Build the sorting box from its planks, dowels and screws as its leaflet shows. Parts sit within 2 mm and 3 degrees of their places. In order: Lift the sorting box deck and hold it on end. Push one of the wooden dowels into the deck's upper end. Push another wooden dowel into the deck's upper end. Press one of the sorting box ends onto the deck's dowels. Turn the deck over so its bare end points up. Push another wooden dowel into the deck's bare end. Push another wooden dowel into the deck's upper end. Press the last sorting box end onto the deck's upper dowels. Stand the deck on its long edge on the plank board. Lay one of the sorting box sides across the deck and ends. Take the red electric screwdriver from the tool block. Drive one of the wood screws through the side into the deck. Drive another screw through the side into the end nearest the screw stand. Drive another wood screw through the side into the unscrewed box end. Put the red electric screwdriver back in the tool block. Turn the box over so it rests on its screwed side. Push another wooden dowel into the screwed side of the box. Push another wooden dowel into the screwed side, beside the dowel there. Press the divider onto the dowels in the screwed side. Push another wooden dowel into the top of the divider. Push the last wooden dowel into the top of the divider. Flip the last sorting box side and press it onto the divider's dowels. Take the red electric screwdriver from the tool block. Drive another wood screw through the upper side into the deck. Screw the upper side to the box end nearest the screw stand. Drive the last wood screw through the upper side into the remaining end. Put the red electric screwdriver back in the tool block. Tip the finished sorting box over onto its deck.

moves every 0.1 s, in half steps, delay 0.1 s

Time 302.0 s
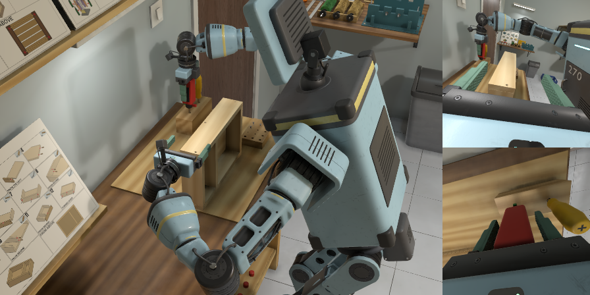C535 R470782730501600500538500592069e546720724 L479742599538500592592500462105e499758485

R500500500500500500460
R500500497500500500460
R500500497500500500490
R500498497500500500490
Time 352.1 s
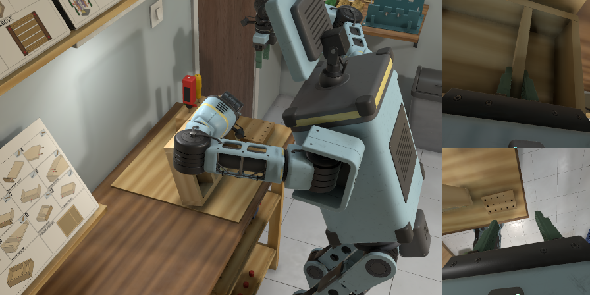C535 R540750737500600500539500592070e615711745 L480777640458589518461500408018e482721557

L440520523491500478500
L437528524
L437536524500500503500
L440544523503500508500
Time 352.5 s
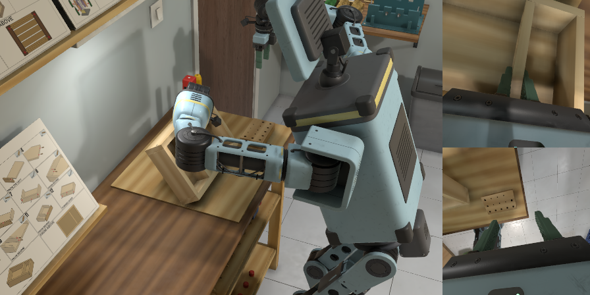C535 R540750737500600500539500592070e615711745 L467779646476597510462501408018e483723563

L444550522503500511500
L450556519503500511500
L457556520503502511500
L461550518505502513500
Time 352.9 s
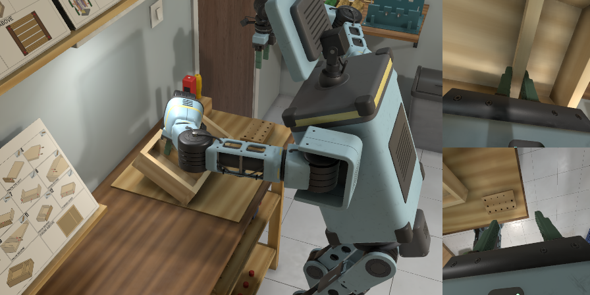C535 R539750737501600500539500592070e615711745 L454789650473596511463500407018e484729569

L468542517505504513500
L479534514
L485526510503502508500
L489522509503502508500
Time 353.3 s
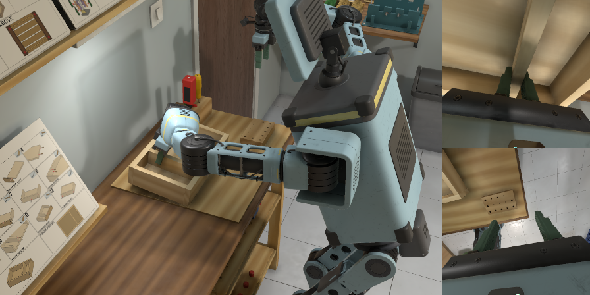C535 R539750737500600500539500592070e615711745 L447800653469594513463501407017e486736574

L490520507503502508500
L495514506
L496506507502502507500
L496508504
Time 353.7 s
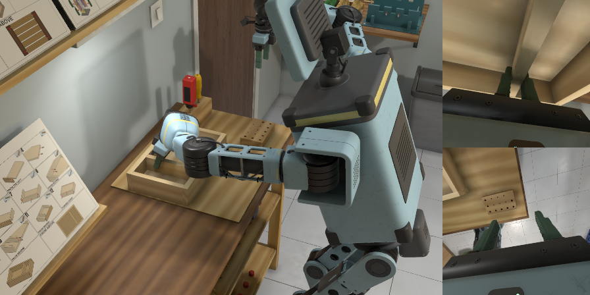C535 R539750737500600500539500592070e615711745 L445805654466593514463500407018e487739575

hold
hold
L499502501500500500500
hold
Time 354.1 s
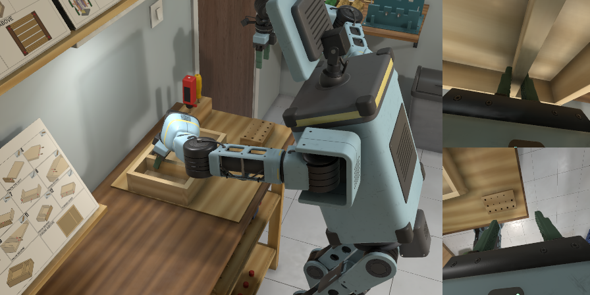C535 R540750737500600500539500592070e615711745 L445805654465593514463500407018e487739575

hold
hold
L500500500
hold
hold
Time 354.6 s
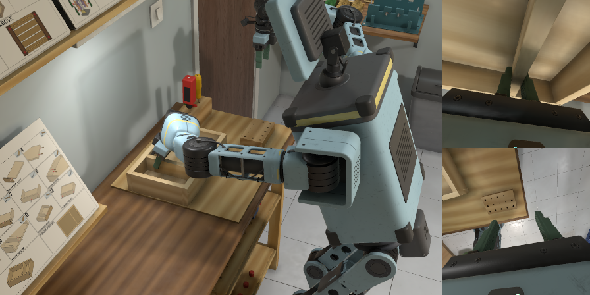C535 R540750737500600500539500592070e615711745 L445805654465593514463500407018e487739575

hold
L500500500500500500527
hold
hold
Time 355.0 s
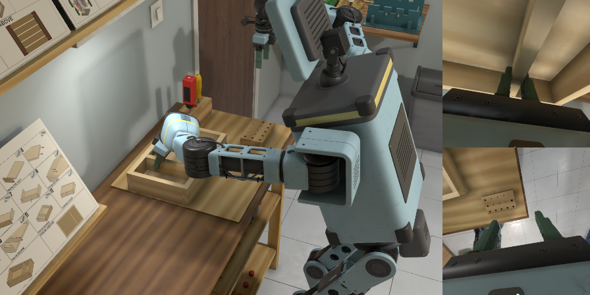C535 R540750737500600500539500592070e615711745 L445805654465593514463500407024e487739575

hold
L500498500
L503484500500502503500
L507466498
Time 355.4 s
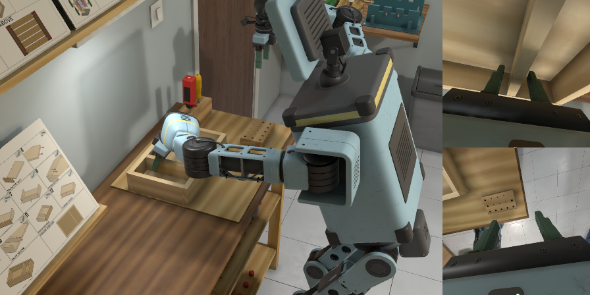C535 R540750737500600500539500592070e615711745 L445805654465593514463500407045e487739575

L514442494
L522430482500500497500
L534430458497500492500
L541440435494500489500
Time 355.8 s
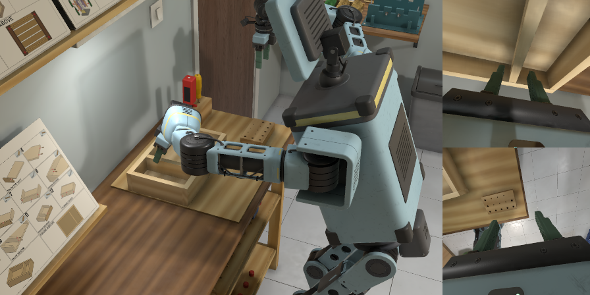C535 R540750737500600500539500592070e615711745 L448794653465592515462500408045e484732570

L547448420494500486500
L551452413494500483500
L553452410494500483500
L553452410491500483500
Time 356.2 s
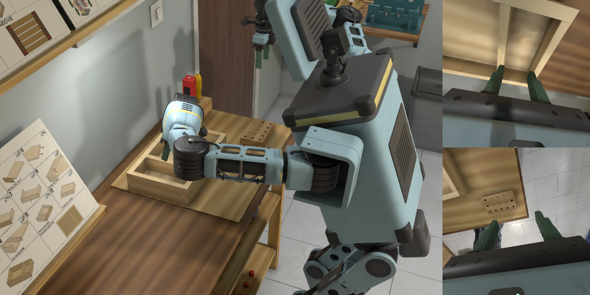C535 R539750737500600500539500592070e615711745 L458782637473596511462500408045e481725554

L555452409491500483500
L553452410492500482500
L553452410492498482500
L553452410492500482500
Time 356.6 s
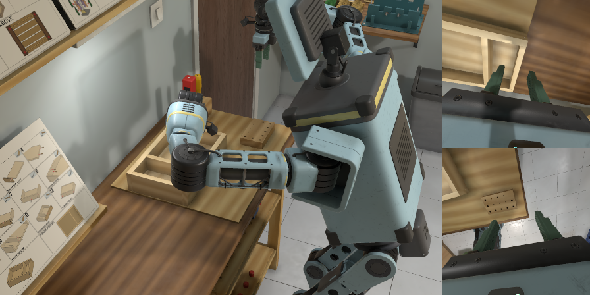C535 R540750737500600500539500592070e615711745 L469771617484599507461500408045e482720537

L555452409492500482500e518478427
L552452415492500485500e521476430
L541462432494500486500
L529474451495500490500
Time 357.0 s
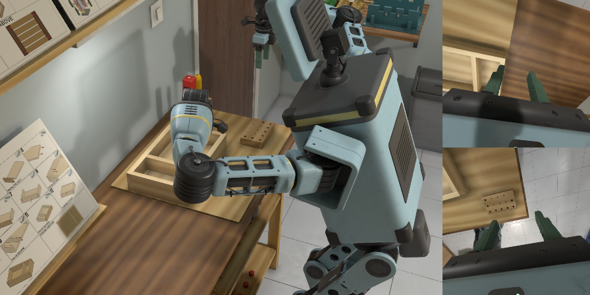C535 R540750737500600500539500592070e615711745 L481761599495600502462500408045e485715521

L515488475497500494500
L505496491
hold
hold
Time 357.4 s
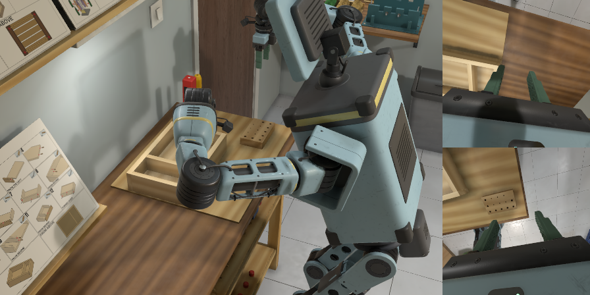C535 R540750737500600500539500592070e615711745 L485757592500600500462500408045e487714516

hold
hold
hold
hold
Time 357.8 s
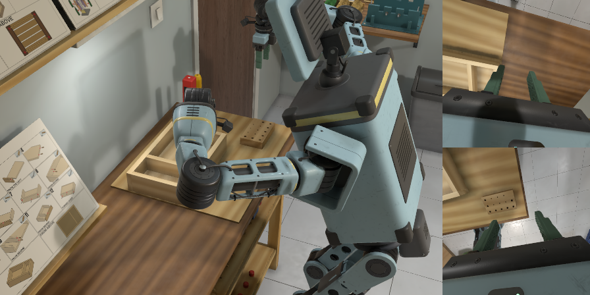C535 R540750737500600500539500592070e615711745 L485757592500600500462500408045e487714516

hold
hold
hold
hold
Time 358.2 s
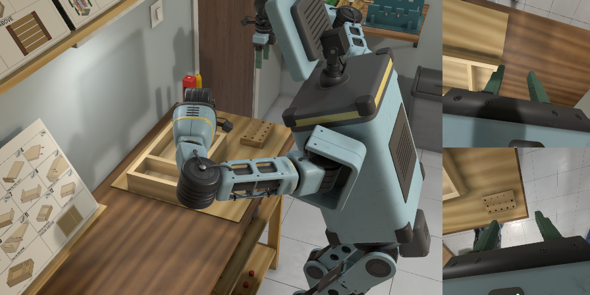C535 R540750737500600500539500592070e615711745 L485757592500600500462500408045e487714516

done
